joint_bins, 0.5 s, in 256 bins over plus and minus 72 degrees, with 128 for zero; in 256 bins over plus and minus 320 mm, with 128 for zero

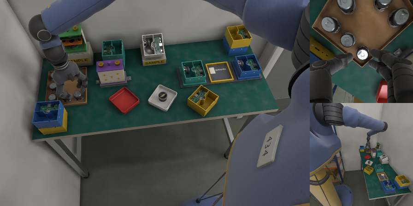R joints 77 44 -102 80 -67 -6 -117, 820 -379 62, 1 0 -100, -45 -89 0, 40, tips 0 -32 176, 15 31 178, -15 30 178. Torso joints 893. Base. Camera 286 126 980, 15 -50 -85, -96 -27 -1

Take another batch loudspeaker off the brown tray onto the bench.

126 127 127 125 131 127 127 68 128 128 128 128 128 128 128 128 128 128 128 128 128
